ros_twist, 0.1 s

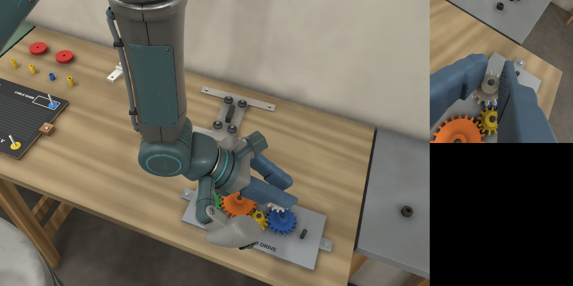R 468 -312 86, 41 -71 -58, -87 -49 -1, 18. Camera 84 -362 685, 55 29 -78, 51 -86 4

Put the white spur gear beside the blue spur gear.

twist: {linear: {x: -0.040, y: -0.157, z: -0.032}, angular: {x: 0.00, y: 0.00, z: 0.00}}
gripper: {position: 0.000}
